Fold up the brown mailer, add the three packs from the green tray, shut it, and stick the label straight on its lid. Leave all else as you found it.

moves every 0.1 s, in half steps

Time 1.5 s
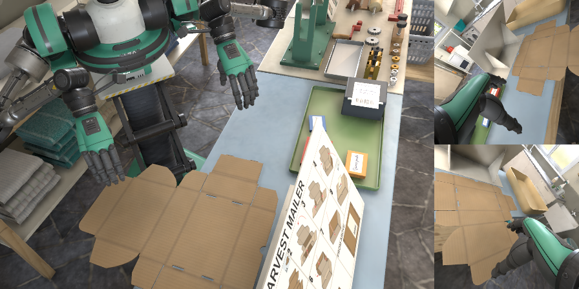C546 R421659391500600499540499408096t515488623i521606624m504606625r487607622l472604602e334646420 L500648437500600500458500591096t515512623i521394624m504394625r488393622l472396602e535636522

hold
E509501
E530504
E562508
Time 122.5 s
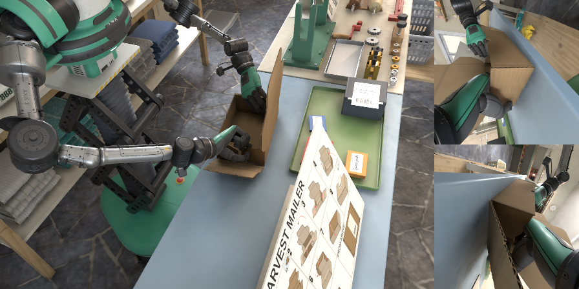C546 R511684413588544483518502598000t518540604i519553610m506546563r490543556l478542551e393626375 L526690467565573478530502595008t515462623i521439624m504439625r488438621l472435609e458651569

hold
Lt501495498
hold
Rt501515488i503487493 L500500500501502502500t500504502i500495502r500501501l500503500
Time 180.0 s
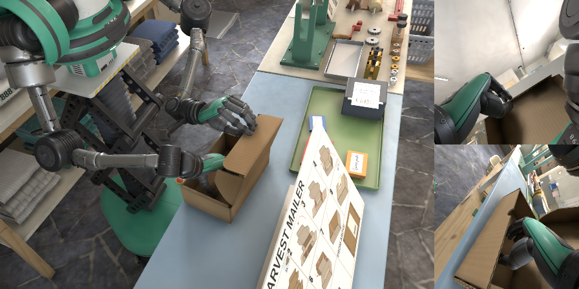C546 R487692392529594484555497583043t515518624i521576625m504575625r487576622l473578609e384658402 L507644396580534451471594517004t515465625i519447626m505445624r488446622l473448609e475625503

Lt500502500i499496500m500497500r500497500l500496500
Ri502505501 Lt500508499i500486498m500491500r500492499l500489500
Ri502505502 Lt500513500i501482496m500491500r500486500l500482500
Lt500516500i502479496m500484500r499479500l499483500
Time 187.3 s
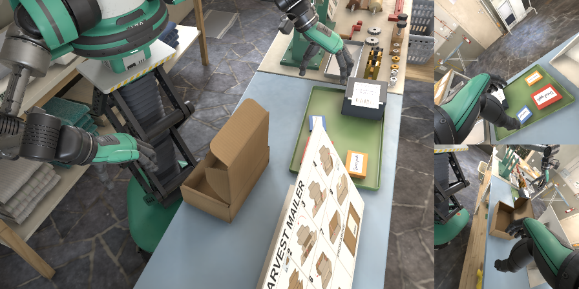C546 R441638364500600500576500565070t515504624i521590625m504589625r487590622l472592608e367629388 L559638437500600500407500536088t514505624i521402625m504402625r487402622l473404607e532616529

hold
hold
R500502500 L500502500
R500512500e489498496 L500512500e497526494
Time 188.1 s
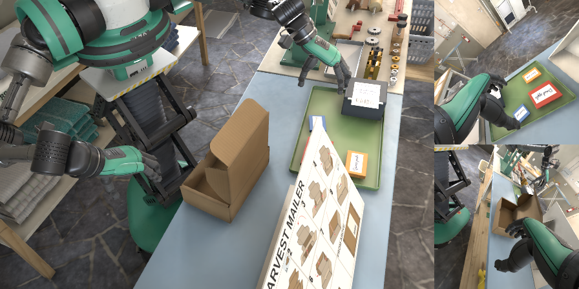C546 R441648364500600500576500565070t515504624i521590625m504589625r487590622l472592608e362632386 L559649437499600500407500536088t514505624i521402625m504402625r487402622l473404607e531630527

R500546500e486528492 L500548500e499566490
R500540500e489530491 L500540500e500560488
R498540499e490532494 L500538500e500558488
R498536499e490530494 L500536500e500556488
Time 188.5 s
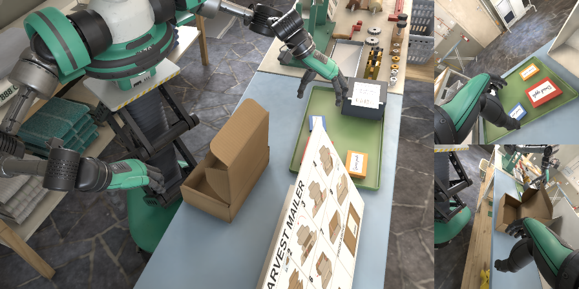C546 R441657363499600501576500565070t515504624i521590625m504589625r487590622l472592608e360638385 L559658437500600500407500536088t514505624i521402625m504402625r487402622l473404607e531644525

R499536502e490528494 L500536500e500558488
R499536502e488526493 L499534502e501560487
R499530502e489526491 L499530502e500562484
R500518500498500499500e491520491 L499518502e500554479
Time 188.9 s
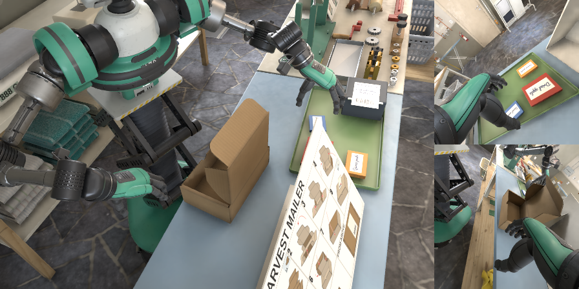C546 R441665364500600500575500566070t515504624i521590625m504589625r487590622l472592608e357644383 L559666437499600500407500536088t514505624i521402625m504402625r487402622l473404607e530657522

R500504500e493504496 Le498532483
L500496500
hold
hold
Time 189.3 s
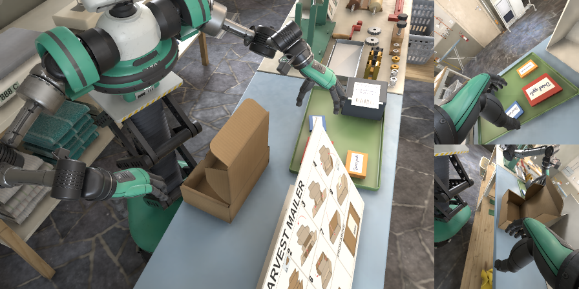C546 R441665364500600500575500566070t515504624i521590625m504589625r487590622l472592608e357644382 L559665437500600500407500536088t514505624i521402625m504402625r487402622l473404607e530661520

hold
L500502500
Lt501501500i500499500m501499500r500502500
Lt501503500i501496500m501497501r500522498l500506502
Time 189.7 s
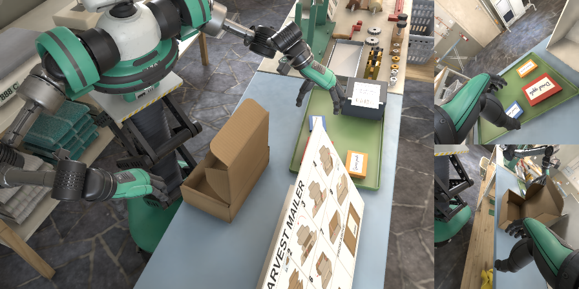C546 R441665364500600500576500566070t515504624i521590625m504589625r487590622l472592608e357645382 L559666437500600500407500536089t515506624i521401625m504402625r487403622l473405607e530661520

Lt500505500i502495500m502494501r502550479l503535500
Lt500506499i502495499m502493500r503553454l507555478
R500500500 Lr502533449l505546453
Ll503520456
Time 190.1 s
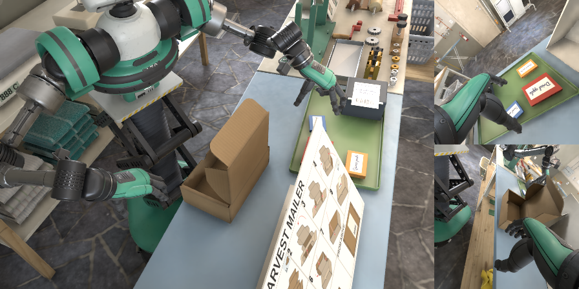C546 R441665364500600500576500566070t515504624i521590625m504589625r487590622l472592608e357645382 L559666437500600500407500536096t515511623i523397625m506395625r489460579l479461586e530661520

Li501497499r501501491l500500477
Lr500500498l500497493
Lr500500498l500499497 E503499
Lr500499497l500500497 E521496
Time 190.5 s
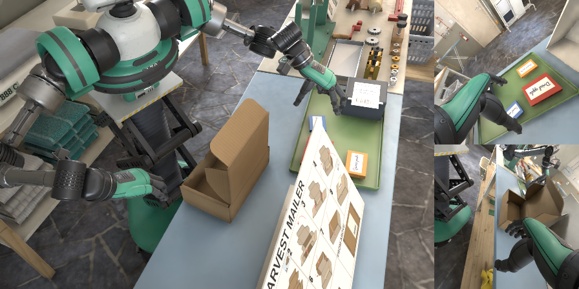C546 R441665364500600500576500566070t515504624i521590625m504589625r487590622l472592608e357645382 L559666437500600500407500536096t515512623i524396625m506394625r490460567l479460561e530661520

E550492
E576487
E585486
E572488
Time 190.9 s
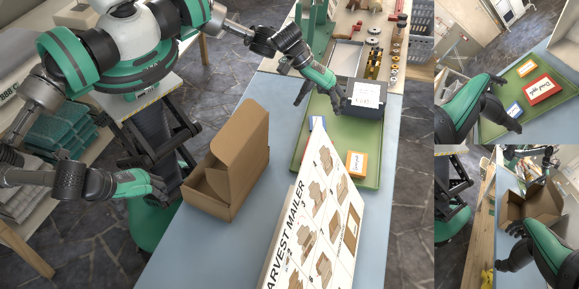C546 R441665364500600500576500566070t515504624i521590625m504589625r487590622l472592608e357645382 L559666437500600500407500536096t515512623i524396625m506394625r490460566l479461560e530661520

hold
hold
hold
hold
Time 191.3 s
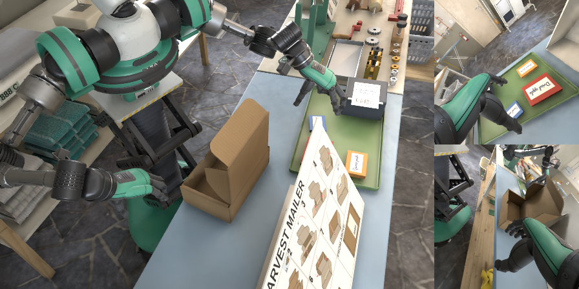C546 R441665364500600500576500566070t515504624i521590625m504589625r487590622l472592608e357645382 L559666437500600500407500536096t515512623i524396625m506394625r490460566l479461560e530661520

hold
L500500500
hold
L500508490t500499500
L499526466
L501542444
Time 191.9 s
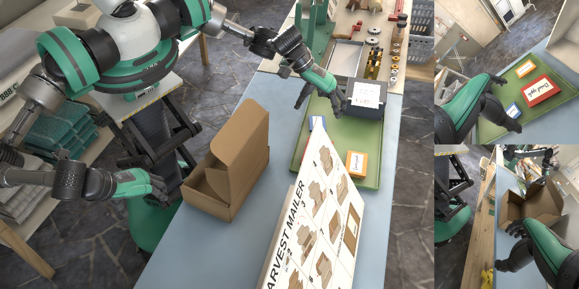C546 R441665364500600500576500566070t515504624i521590625m504589625r487590622l472592608e357645382 L559668434499600500407500536096t515511623i524396625m506394625r490460566l479461560e530662518

L499550436
L499550436
L499548436
L499540446
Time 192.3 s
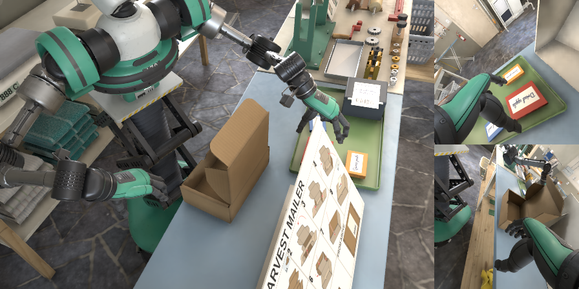C546 R441665364500600500576500566070t515504624i521590625m504589625r487590622l472592608e357645382 L559679420499600500407499536096t515511623i524396625m506394625r490460566l479461560e527664507

L498522471
L500506493499500498500
hold
hold
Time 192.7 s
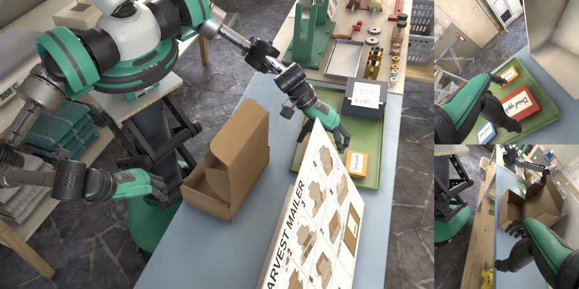C546 R441665364500600500576500566070t515504624i521590625m504589625r487590622l472592608e357645382 L559682416500600500407500536096t515511623i524396625m506394625r490460566l479461560e525665505

hold
L500498500
hold
hold
L498498501
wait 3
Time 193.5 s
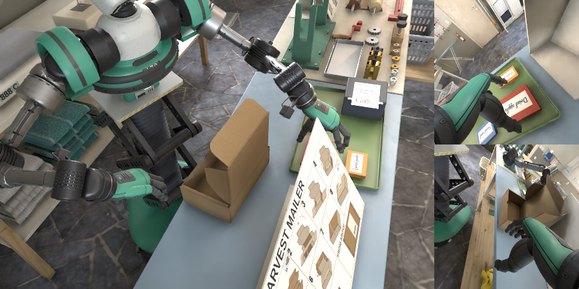C546 R441665364500600500576500566070t515504624i521590625m504589625r487590622l472592608e357645382 L559682416500600500407500536096t515511623i524396625m506394625r490460566l479461560e526665505

L500512500t500495501i500503500m500504500
L500526500t500492502i500501500m500502500
L500534500t500485503i500504501m500506501r500500498l500500498
L498536501t500499500i500499499m500503500r499500500l501500500
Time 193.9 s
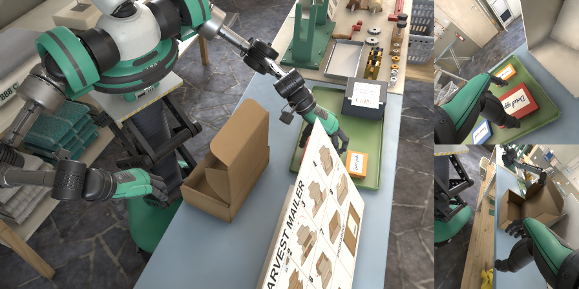C546 R441665364500600500576500566070t515504624i521590625m504589625r487590622l472592608e357645382 L559687416500600500407500536089t515503625i523402627m506397625r490460566l479461559e525667506

L500534503t500495501m500504500r500500499l500500499
L500526500t500506499m500501500r500500501l500500501
L500514500
L500504500m500499500
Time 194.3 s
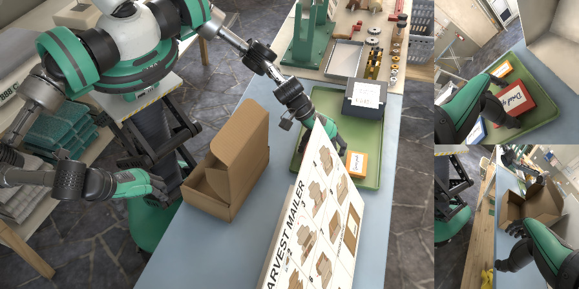C546 R441665364500600500576500566070t515504624i521590625m504589625r487590622l472592608e357645382 L559692416500600500407500536088t515505625i523404627m506401625r490460566l479461559e524669507

Li501495498
Li501494497
L500502500t500498500i501493497m500503500
Lt500495500i500497498m500505500
hold
Lt500496500m500506501
Lt500496500m500506501
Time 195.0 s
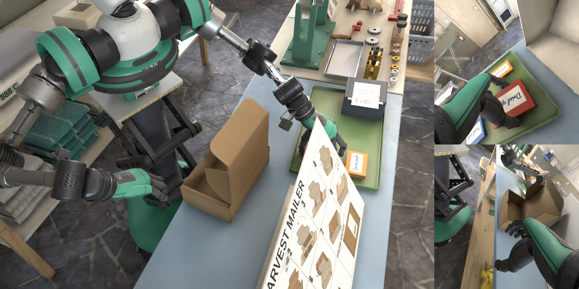C546 R441665364500600500576500566070t515504624i521590625m504589625r487590622l472592608e357645382 L559692416501600500407501536083t515501625i523404627m506404625r490460566l479461560e523669507

Lt500496500
Lt500496500i501492498m500505500
Lt500496500m500505500
Lt500496500m500505500
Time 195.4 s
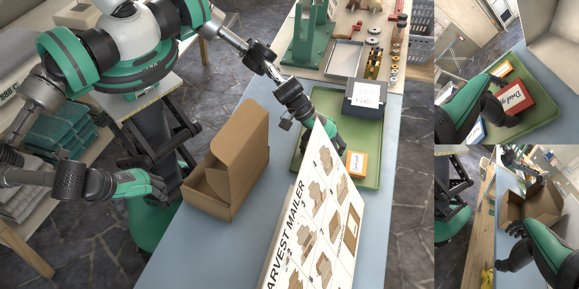C546 R441665364500600500576500566070t515504624i521590625m504589625r487590622l472592608e357645382 L559692416501600500407501536079t515497625i524399626m506408625r490460566l479461560e523669507

Lt500496500m500505500
Lt500499500m500501500
Lt500494500i499503501m500504500r500500499l500500499
Lt500487500i499507502m500507500r500500497l501500497
Lt501482499i499509502m500509499
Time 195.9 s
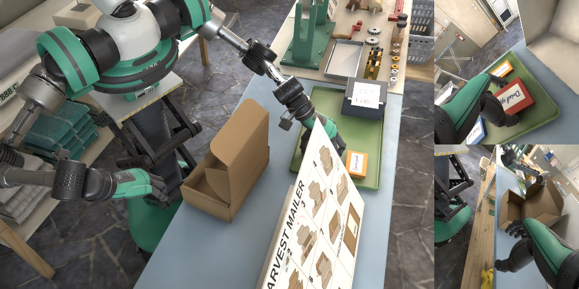C546 R441665364500600500576500566070t515504624i521590625m504589625r487590622l472592608e357645382 L559692416500600500407500536074t515494624i523401626m506408625r490460564l479461558e523669507

Lt501484500r500500497
Lt500484499i500505501m500512499r500500497l501500498
Lt500484499m500514499l500500498
Lr500500497l500500498
Lr500500497l500500498
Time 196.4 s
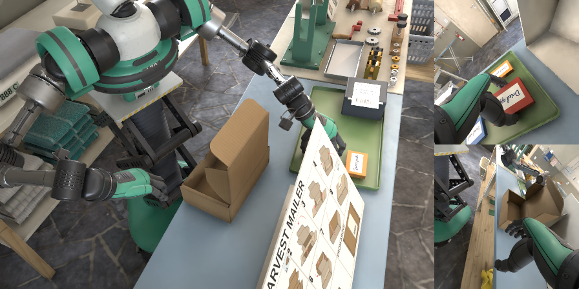C546 R441665364500600500576500566070t515504624i521590625m504589625r487590622l472592608e357645382 L559692416500600500407500536071t516492625i523405627m506408625r490460560l479461555e523669507

L500498500
L500480500r500499498l500499498
L497456502
L488438517500502500500
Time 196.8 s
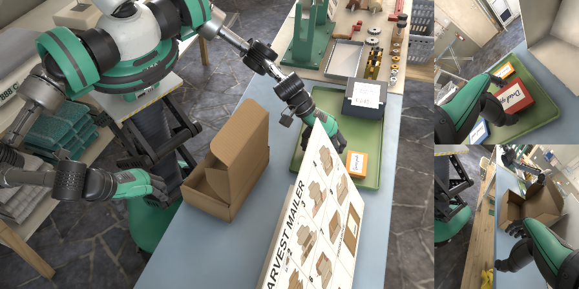C546 R441665364500600500576500566070t515504624i521590625m504589625r487590622l472592608e357645382 L559689416500600500407500536070t516492625i523405627m506408625r490460558l479460553e524667506

L475434537500506500500r499499499l500499499
L459446559500510500500e515492549
L446464574500512500500
L431472575500510500500t499484499r500499499l500499499
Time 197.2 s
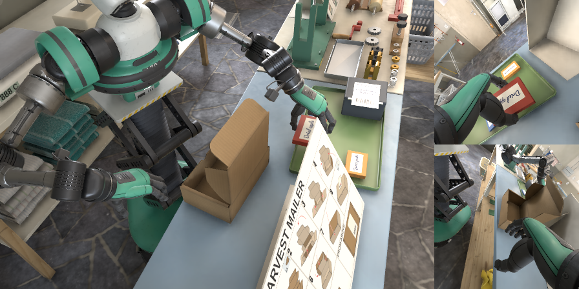C546 R441665364500600500576500566070t515504624i521590625m504589625r487590622l472592608e357644382 L550676428501600499409501542070t516492625i523405627m506408625r490459557l478459552e527666516

L421476565
L413480551504498502500
L405482537504494502500e507492502
L403484518501492502500e544432499
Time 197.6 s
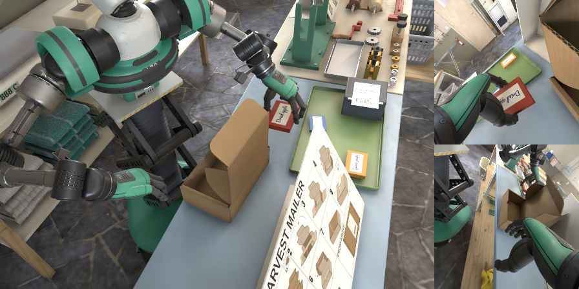C546 R441665364500600500576500566070t515504624i521590625m504589625r487590622l472592608e357645382 L532672439501600499409501542070t515492625i523405627m506408625r490458556l478458551e526667522

L409488509501490502500e567380489
L412492504502486503500e559366468
L412494496502486506500e537372442
L410494488502490503500e516388422
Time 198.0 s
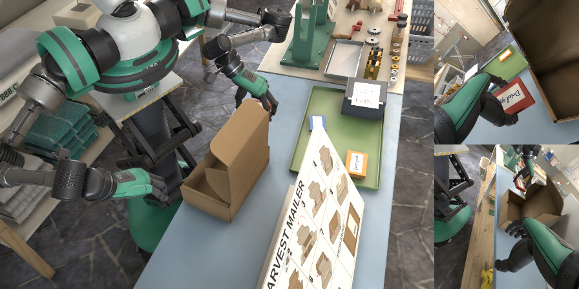C546 R441665364500600500576500566070t515504624i521590625m504589625r487590622l472592608e357644382 L514670440501600499406502535070t515492625i523405627m506408625r490458556l478458551e538641515

L409496476e497416407
L408496462501504502500e481434399
L410498450502510503500e471436402
L421500442501512502500e462432411
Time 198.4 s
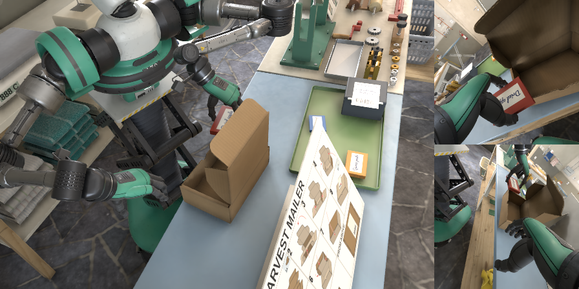C546 R441665364500600500575500566070t515504624i521590625m504589625r487590622l472592608e357645382 L492669431501600500407501536070t515492625i523405627m506408625r490458556l478458551e534625494

L436500435501514502500e460430427
L451500429500514503500e458434441
L470498425498512501500e457438453
L490498424498508501500e465464464
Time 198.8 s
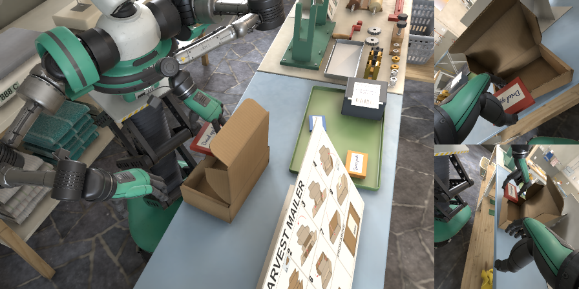C546 R441665364500600500575500566070t515504624i521590625m504589625r487590622l472592608e357645382 L481669416501600501410500544070t515492625i523405627m506408625r490458556l478458551e525610479

L510498427
L526502435
L541506449
L543506465
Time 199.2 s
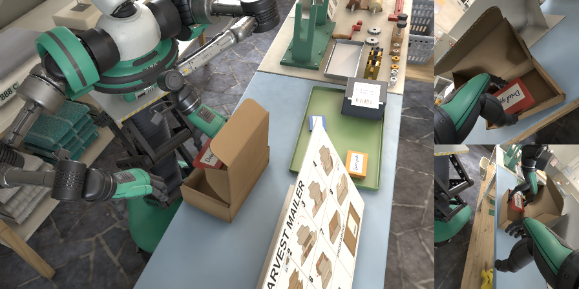C546 R441665364500600500575500566070t515504624i521590625m504589625r487590622l472592608e357645382 L486670402500600501411500546070t515492625i523405627m506408625r490458556l478458551e522610475

L527502482
hold
hold
L500500503499500498500
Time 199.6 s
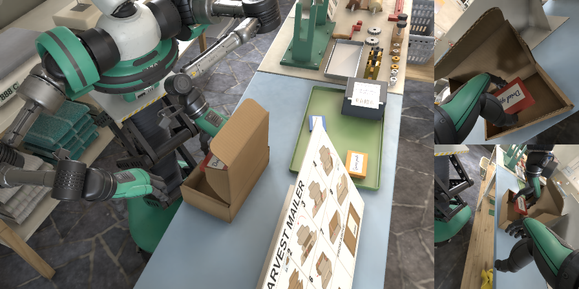C546 R441665364500600500576500566070t515504624i521590625m504589625r487590622l472592608e357645382 L489670400500600500411500546070t515492625i523405627m506408625r490458556l478458551e522611476

hold
L502508499
L507532492
L508554491e497518492
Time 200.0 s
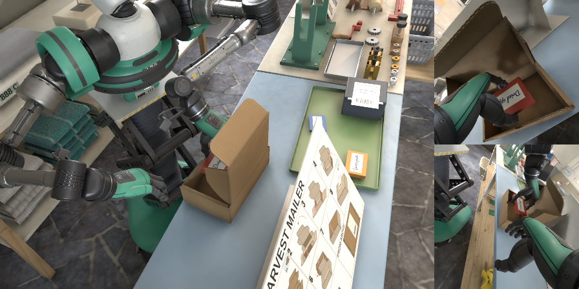C546 R441665364500600500576500566070t515504624i521590625m504589625r487590622l472592608e357645382 L490673399500600500411500546070t515492625i523405627m506408625r490458556l478458551e522613475

L508564494
L505564496
L503562500
L502550499
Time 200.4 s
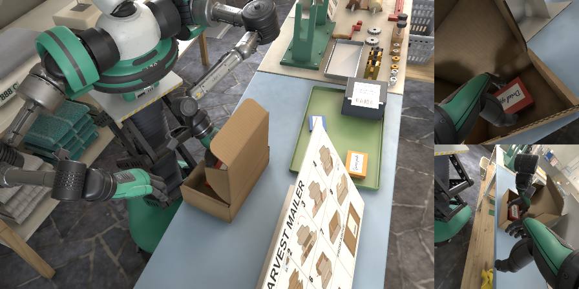C546 R441665364500600500576500566070t515504624i521590625m504589625r487590622l472592608e357644382 L491688398500600500411500546070t515492625i523405627m506408625r490458556l478458551e522619473

L500536500
L498524501
Li500502500m501511500r500499500
hold
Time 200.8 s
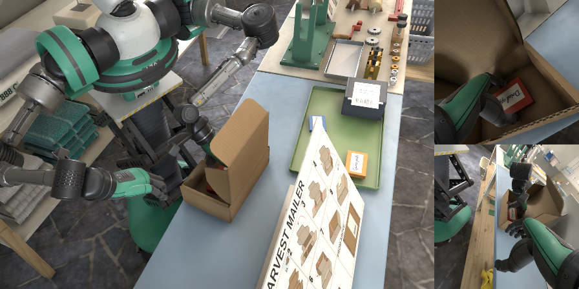C546 R441665364500600500576500566070t515504624i521590625m504589625r487590622l472592608e357644382 L491692398501600499411501545070t515492624i523405627m506408625r490458556l478458551e521621473

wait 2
L498514501t500490500i500501500m500507500
Lt500498500i500501500m500501500
Lt500501500i500499500m500499500
Lt500502500i500498500m500499500
Lt500503500i500498500m500498500
Lt500504500i500497499
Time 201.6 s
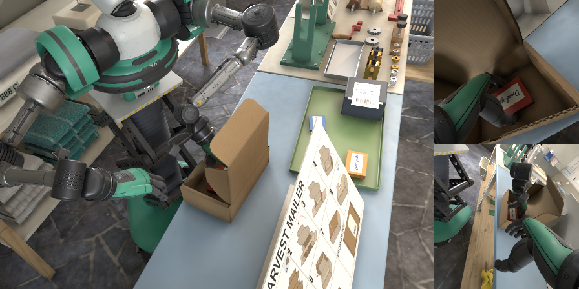C546 R441665364500600500576500566070t515504624i521590625m504589625r487590622l472592608e357644382 L491692398501600499411501545073t515493624i523404627m506406624r490457556l478458551e521622473

Lt501506500i500497499m500496500
Lt501507500i500497499m500496501
Lt501508500i500497499m501496501
Lt501509500m501496501
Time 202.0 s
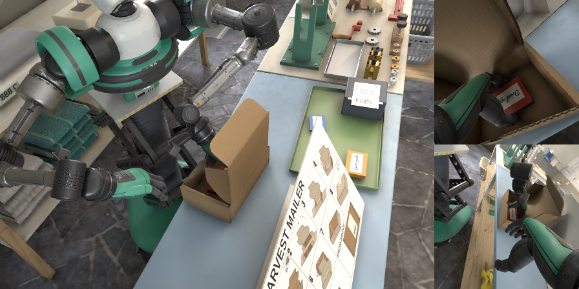C546 R441665364500600500576500566070t515504624i521590625m504589625r487590622l472592608e357644382 L491692398501600499411501546077t515495624i523401626m506404624r490457556l478458551e521622473

hold
Lt501507500i500500501m501496501
L500512503i500502501m500495501
Li500503501
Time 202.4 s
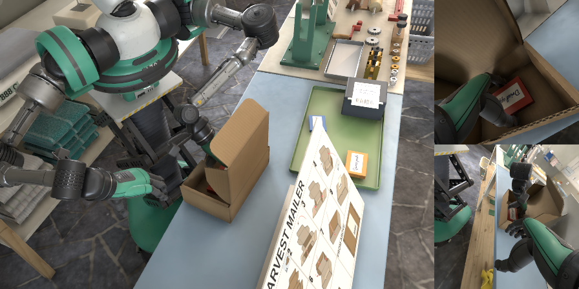C546 R441665364500600500576500566070t515504624i521590625m504589625r487590622l472592608e357644382 L491692398501600499411501545084t516501625i523400626m506404624r490457556l478458551e521622473

Li500503501
Lt500501499i500503501
Lt500500499i500503501m500495501
Lt500499500
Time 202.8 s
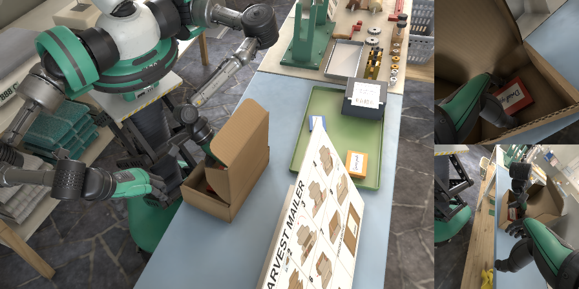C546 R441665364500600500576500566070t515504624i521590625m504589625r487590622l472592608e356644382 L491692398502600499411502546084t516502624i523402627m506403625r490457556l478458551e521622473

Li500503501
Lt500498500m501494501
L501502502t499497500i500503501m501495501
L501472502t499496500e504480505
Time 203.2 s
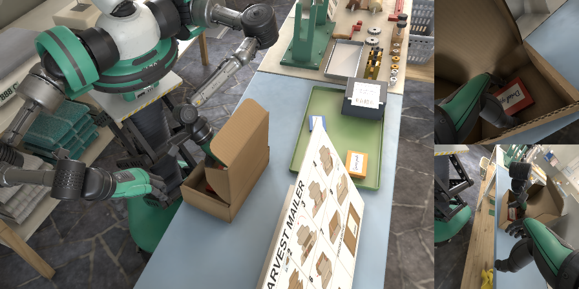C546 R441665364500600500576500566070t515504624i521590625m504589625r487590622l472592608e357644382 L491692398502600499411502546082t516500624i523404627m506402625r490457556l478458551e521621473

L500440500i500503500e503462508
L497418502t500502500i500498499m499503499r500501502l500501501
L487416510t500505500i501495498m499504499r500500504l501502505
L470430520i501490497r500501504l500501503
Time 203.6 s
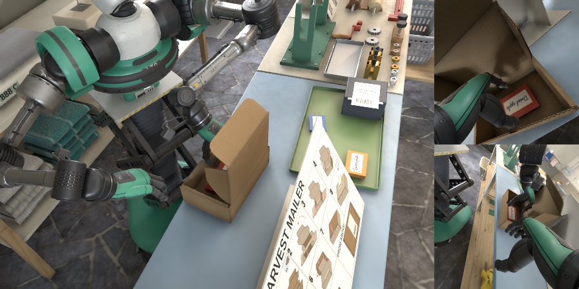C546 R441665364500600500576500566070t515504624i521590625m504589625r487590622l472592608e357644382 L490676399501600499411501546080t515500624i523408628m506401625r490458558l478459552e522613475

L460448533i501492497m500502500r500503504l501501505
L460472560i501497498r500502504l500501504e508482514
L476488581i500499498r500502504e519484528
L517498585i500498498r500500502l500501502e539494555
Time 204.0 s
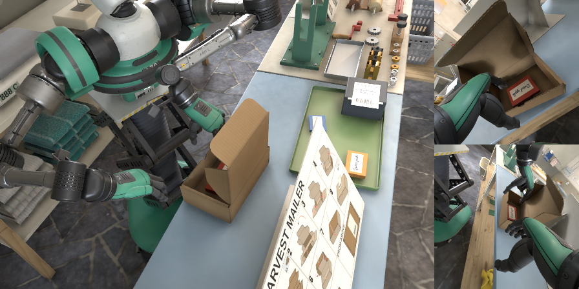C546 R441665364500600500576500566070t515504624i521590625m504589625r487590622l472592608e357645382 L482669411501600499411501546084t515503624i524405628m506403625r490460563l478461558e524609478

L558502577r500500502e549498578
L584506564503498500500l501500501e550500593
L594506552
L596506548501498502500
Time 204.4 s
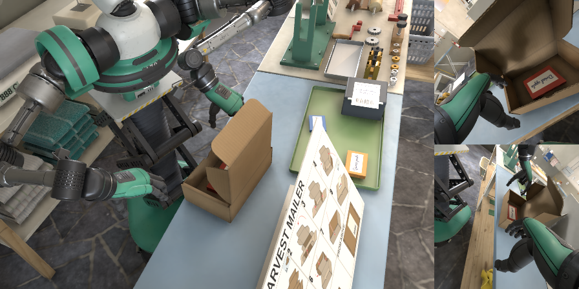C546 R441665364500600500576500566070t515504624i521590625m504589625r487590622l472592608e356644383 L498670425501600500411501545085t515503624i523403625m506403625r490460565l479461559e534609498

L596504548
L596504548502496499500r500500501
L585502546502494499500e510506590
L549500541500490500500
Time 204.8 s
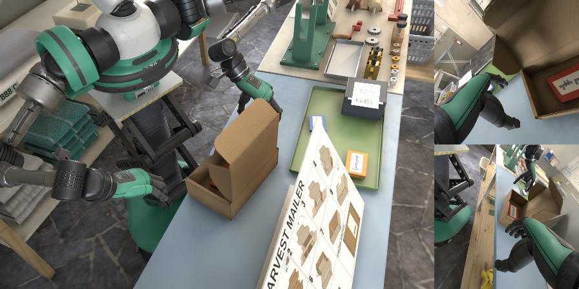C546 R441665364500600500576500566070t515504624i521590625m504589625r487590622l472592608e356644382 L519671436500600500410500543085t515503624i523403625m506403625r490460566l479461559e539612520

L501496532500486500500
L447492510500484500500
L409490489502486499500
L397494473e484482389
